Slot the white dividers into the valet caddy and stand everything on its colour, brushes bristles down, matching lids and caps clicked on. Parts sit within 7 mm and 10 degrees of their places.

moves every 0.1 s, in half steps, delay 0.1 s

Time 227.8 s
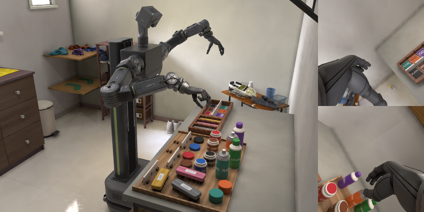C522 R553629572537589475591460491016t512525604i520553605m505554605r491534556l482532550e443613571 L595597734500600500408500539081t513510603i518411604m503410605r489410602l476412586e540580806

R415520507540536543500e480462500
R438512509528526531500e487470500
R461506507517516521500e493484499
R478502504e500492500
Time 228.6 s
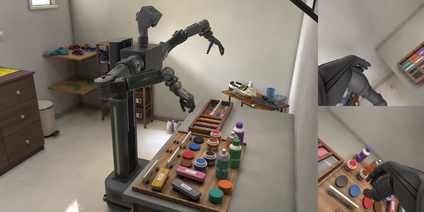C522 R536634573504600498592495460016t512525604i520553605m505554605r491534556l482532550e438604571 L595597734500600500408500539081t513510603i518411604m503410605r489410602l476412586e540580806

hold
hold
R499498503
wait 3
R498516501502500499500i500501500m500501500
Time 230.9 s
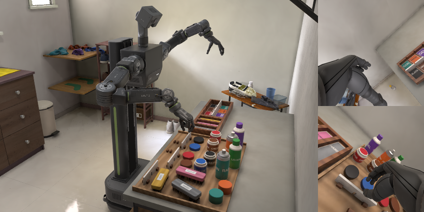C522 R536662573505600498592494460017t512525604i520554605m505555605r491534556l482532550e437614573 L595597734500600500408500539081t513510603i518411604m503410605r489410602l476412586e540580806

R496550502
R498550501498500501500
R498546501t500502500i500497500m500497500
R498532501t500504500i500495500m500495500
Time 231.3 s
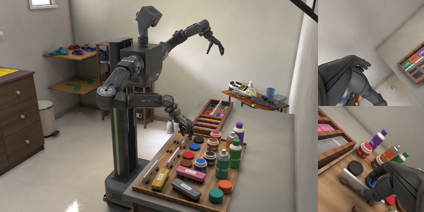C522 R536670573505600498592495460016t512525604i520554605m505554605r491534556l482532550e437620575 L595597734500600500408500539081t513510603i518411604m503410605r489410602l476412586e540580806

R498518501i500495500m500495500
Rt500503500i500495500m500495500
Rt500503500i500495500m500495500
Rt500503501i500495500m500495500
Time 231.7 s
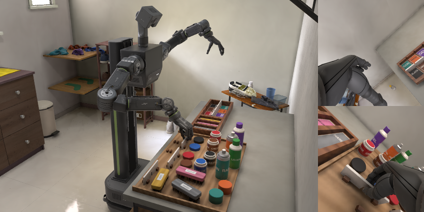C522 R536672573505600498592495461006t512529604i520547606m505548605r491534556l482532550e437621575 L595597734500600500408500539081t513510603i518411604m503410605r489410602l476412586e540580806

Rt500503501i500494500m500495500
Rt501502499i499498499m500498499
Rt501508496i498496497m500497497r500500498l500501499
Rt502514494i498494496m499494496l501500498
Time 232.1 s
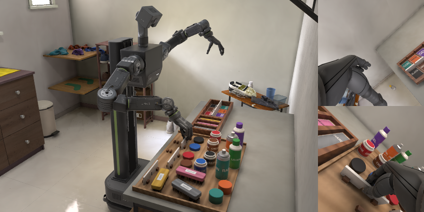C522 R536672573505600498592495461003t513529605i520545606m505545605r491534555l482533549e437621575 L595597734500600500408500539081t513510603i518411604m503410605r489410602l476412586e540580806

Rt502515494i499494496r500500497l501500498
Ri499493497l501500498
Rm500494497r500500498l500500498
R498490501r500500498l500500498
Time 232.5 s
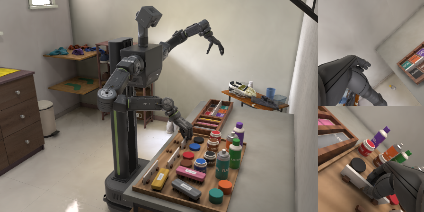C522 R536672573505600498592495461002t513531604i520545605m505545605r492533553l483533547e437621575 L595597734500600500408500539081t513510603i518411604m503410605r489410602l476412586e540580806

R498472501r500500498l500500498
R502450510
R514430529t501513495r500500498l500501498
R523430544500498500500
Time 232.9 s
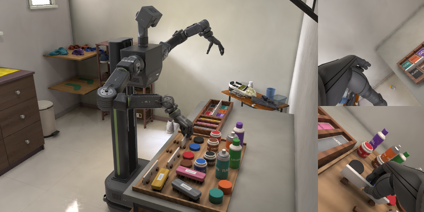C522 R536666574505600498592495460002t513531604i520545605m506545605r492533550l482533545e438619574 L595597734500600500408500539081t513510603i518411604m503410605r489410602l476412586e540580806

R527444552500494500500
R531462561500480500500r500501498l500501499
R539474572502462499500
R550480591502448499500
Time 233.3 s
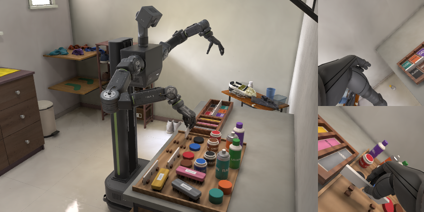C522 R542659583505600498595495468002t513531604i520545605m506545605r492534548l482534543e444624574 L595597734500600500408500539081t513510603i518411604m503410605r489410602l476412586e540580806

R559484611502444499500
R567488623500444500500e598550511
R570490630500444500500e609534510
R572490634500446500500r500501499l500501500e615518510
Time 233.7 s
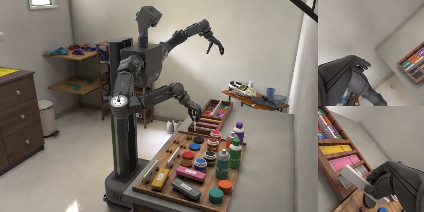C522 R552657601505600500600495499002t513531604i520545605m506545605r492534548l482535543e458632576 L595597734500600500408500539081t513510603i518411604m503410605r489410602l476412586e540580806

R572490634501446497500e619506513
R572490634502448499500e620496516
R571492632502448499500e622494524
R573492631502448499500e624498539
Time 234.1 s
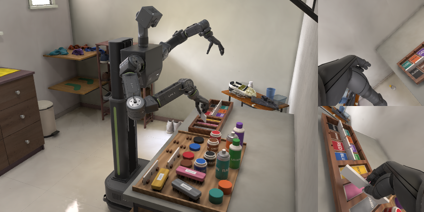C522 R562656620505600501597495524002t513531604i520545605m506545605r492535547l482535543e472633578 L595597734500600500408500539081t513510603i518411604m503410605r489410602l476412586e540580806

R573492631502448499500e623502550
R572492634502446499500e623490555
R572492634502446499500e622482562
R572492634502448499500
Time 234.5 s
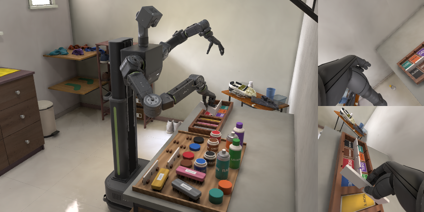C522 R574654642504600503586495551002t513531604i520545605m506545605r492535547l482535543e493633584 L596597734500600500408500539081t513510603i518411604m503410605r489410602l476412586e540580806

R573490631502448499500
R571492632502448499500
R571492632502446499500
R564496622502444499500e593462604
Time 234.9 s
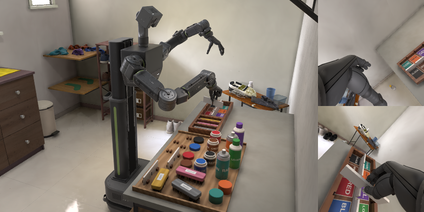C522 R588653665502600504564496577002t513531604i520545605m506545605r492535547l482535543e516629602 L596597735500600500408500539081t513510603i518411604m503410605r489410602l476412586e540580806

R555500602503444496500e578460596
R545506581503454496500e560466585
R540516570
R532526558502488499500
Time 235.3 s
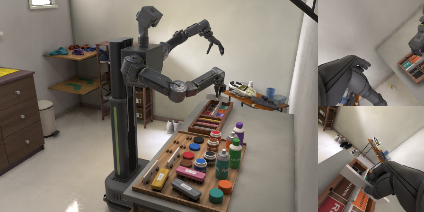C522 R595654679502600505542495590002t512531604i520545605m506545605r492535547l482535543e525624613 L596597735500600500408500539081t513510603i518411604m503410605r489410602l476412586e540580806

R524538546
R514536529
R506526513
hold
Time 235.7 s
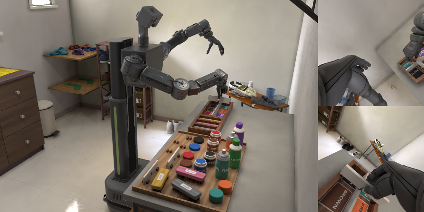C522 R599660687501600505540495592002t512531604i520545605m506545605r492535547l482535543e529624624 L596597735500600500408500539081t513510603i518411604m503410605r489410602l476412586e540580806

hold
hold
hold
hold
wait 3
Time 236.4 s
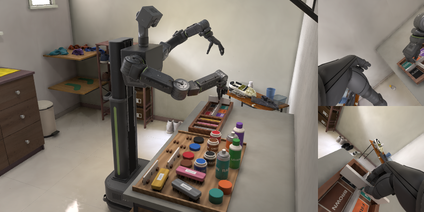C522 R600660687502600505540495592002t512531604i520545605m506545605r492535547l482535543e529625624 L596597735500600500408500539081t513510603i518411604m503410605r489410602l476412586e540580806

hold
R498500501498500496500
R502504504497500493500
R502508504
R499508503
R498508501
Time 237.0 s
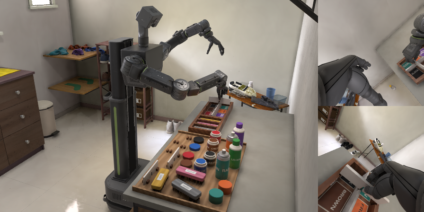C522 R600661688504600504540495592002t512531604i520545605m506545605r492535547l482535543e529625624 L596597735500600500408500539081t513510603i518411604m503410605r489410602l476412586e540580806

R497508499
R497510499
R497512499
R497516499
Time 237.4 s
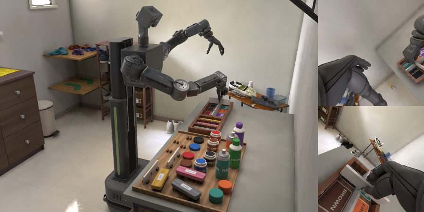C522 R600663688505600504540495592001t512531604i520545605m506546605r492535547l482535543e529626624 L595597735500600500408500539081t513510603i518411604m503410605r489410602l476412586e540580806

R497516499
R496514497
hold
hold
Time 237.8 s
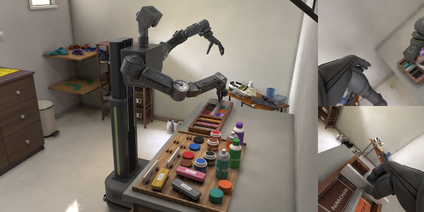C522 R600665687505600504540495592001t512531603i520545605m506546605r492535547l482535543e528626625 L596597734500600500408500539081t513510603i518411604m503410605r489410602l476412586e540580806

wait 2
R496492500
R496482500t503513496i498492497r500501500
R496478500501502497500
R496478500502504495500
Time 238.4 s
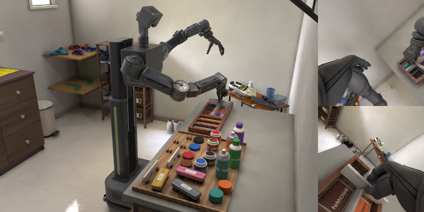C522 R600664687504600504540495592002t512531604i520545605m506546605r492536547l482535543e528626624 L596597735500600500408500539081t513510603i518411604m503410605r489410602l476412586e540580806

R496484500
hold
hold
hold
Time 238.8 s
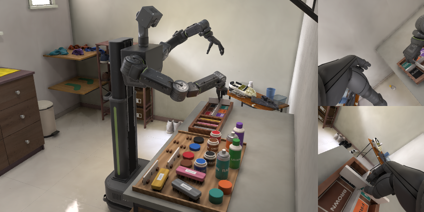C522 R600662688507600504541493591002t513531604i520545605m506546605r492536547l482536543e528626623 L595597734500600500408500539081t513510603i518411604m503410605r489410602l476412586e540580806

R500496500502502504500
R500494500501502506500
R500498500
R498502501
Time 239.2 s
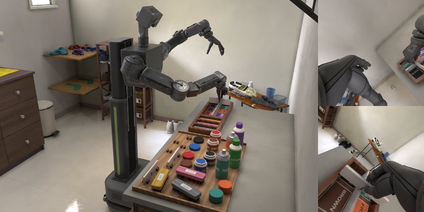C522 R601662688505600505542494591002t513531604i520545605m506546605r492536547l482536543e529626624 L596597735500600500408500539081t513510603i518411604m503410605r489410602l476412586e540580806

R497508499
R497512499
R497516499
R497518499
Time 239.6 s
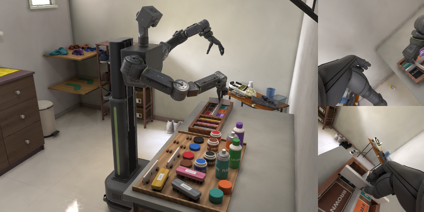C522 R601662688504600505542494591002t513531604i520545605m506546605r492536547l482536543e529626624 L595597735500600500408500539081t513510603i518411604m503410605r489410602l476412586e540580806

hold
hold
hold
hold
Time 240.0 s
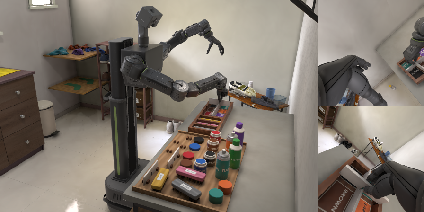C522 R601665688504600505542494591002t513531604i520545605m506546605r492536547l482536543e528627625 L596597735500600500408500539081t513510603i518411604m503410605r489410602l476412586e540580806

hold
R497506499t503521491i497489495m499491496
R497510499t504524488i497487494m499489494
R497510499t504525488i496487494m499488494
hold
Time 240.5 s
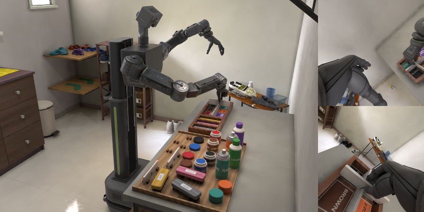C522 R601665688504600504542494591001t513531604i522544605m507545605r492536547l482536543e528627625 L596597735500600500408500539081t513510603i518411604m503410605r489410602l476412586e540580806

hold
hold
hold
Rt503519492i501489495m498491496
Rt501507498i501496499m499497499
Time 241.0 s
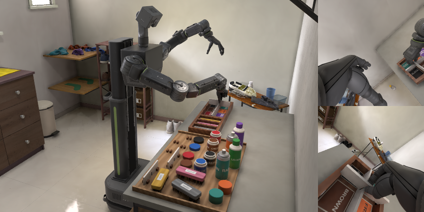C522 R601666688504600505542494591001t512531604i516544605m507545605r492536547l482536543e528627625 L595597735500600500408500539081t513510603i518411604m503410605r489410602l476412586e540580806

Rt500499500i500501500m500501500
Rt500499500i499501500
Rt500499500i499502500m501502500
Rt500498500i499502500m501502500
Rt501495500i499506500m501507500r500500501l500500501
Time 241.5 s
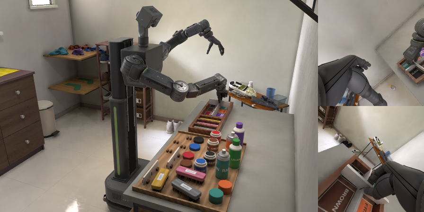C522 R601666688504600504542494591005t512529604i516546605m507547605r492536547l482536543e528628625 L596597735500600500408500539081t513510603i518411604m503410605r489410602l476412586e540580806

Rt501495500i501506500m499506500r500500503l500498502
Rt501497500i502506500r500499503l501498505
Rt500500501r500498505l500499503
Rt500501500m499500500r500499503
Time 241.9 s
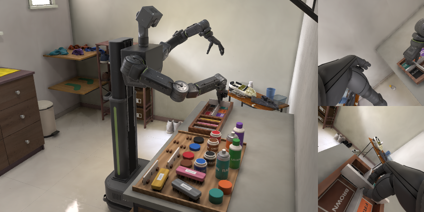C522 R601666688504600504542494591016t513524604i517552605m506553605r492535550l482534546e528628625 L596597735500600500408500539081t513510603i518411604m503410605r489410602l476412586e540580806

Ri502501500m499500500r500501503l500500501
R497494499r500500503l501499503
R497482499
R496468497
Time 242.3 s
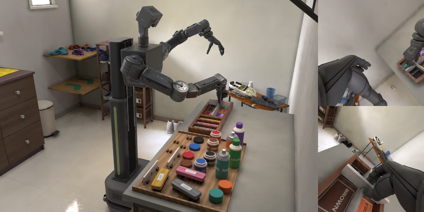C522 R601666688504600504542494591015t513525604i519553605m505554605r492535554l482533549e528627625 L596597735500600500408500539081t513510603i518411604m503410605r489410602l476412586e540580806

R493464490496498502500
R488468484494496505500
R487484482493496508500
R488500484494496507500
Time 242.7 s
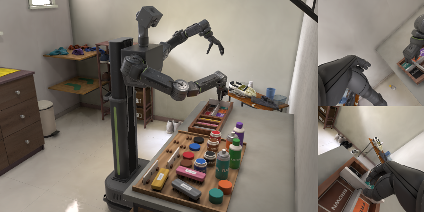C522 R600661687503600503541496591015t513525604i520553605m505554605r492534555l482533550e529625624 L596597735500600500408500539081t513510603i518411604m503410605r489410602l476412586e540580806

R492516488
R494524492
R496530495
R496534497
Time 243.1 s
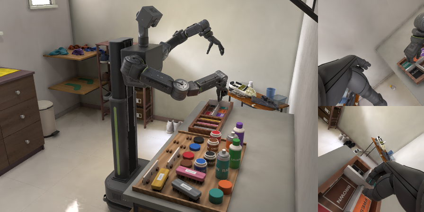C522 R599663685500600501540499592015t513525604i520553605m505553605r492534555l482533550e529625623 L595597735500600500408500539081t513510603i518411604m503410605r489410602l476412586e540580806

R497534499
R497532499
hold
R496518497i500500501
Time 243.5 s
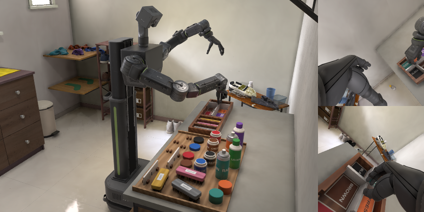C522 R599667685500600501540499592015t513525604i520554605m505553605r492534555l482533550e528627624 L595597735500600500408500539081t513510603i518411604m503410605r489410602l476412586e540580806

hold
R499518498
Rt500499501
hold
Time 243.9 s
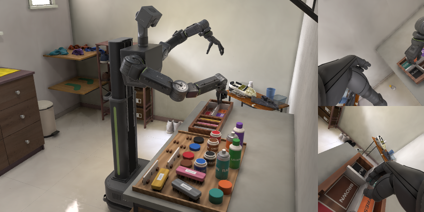C522 R599667685500600501540499592015t512525604i520553605m505553605r492534555l482533550e528627625 L595597735500600500408500539081t513510603i518411604m503410605r489410602l476412586e540580806

R498510496t501500501i501501500e501496497
R498494496
R492470488t501498501i501502500m500501500
R484442475i500502500
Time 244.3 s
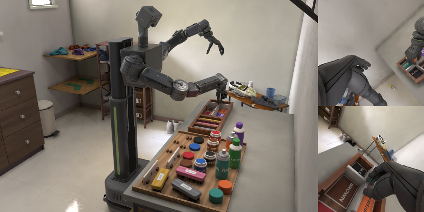C522 R599666684499600500540500592016t513525605i521554605m505554605r492534555l482533550e528626624 L596597735500600500408500539081t513510603i518411604m503410605r489410602l476412586e540580806

R473428457t500499500i500501500e491470443
R466438443500504500500i499500500e482468429
R460460428500514500500e469476415
R452478412500532500500
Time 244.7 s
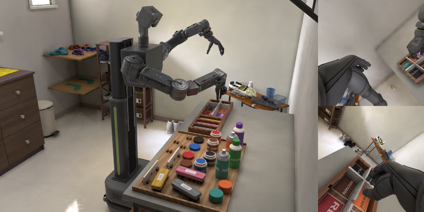C522 R595657678500600500541500591018t513524605i520555605m505554605r492534555l482533550e527622616 L595597735500600500408500539081t513510603i518411604m503410605r489410602l476412586e540580806

R442488397502542499500
R435494380502546499500
R429498372502542499500
R426500367503540501500
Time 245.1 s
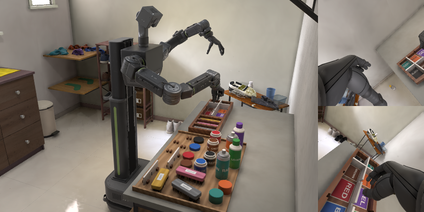C522 R585655659501600501562498579018t513524605i520555605m505554605r492534555l482533550e513622595 L596597734500600500408500539081t513510603i518411604m503410605r489410602l476412586e540580806

R426502367503540501500
R427500364500540500500
R427502364500540500500
R427502364500540500500
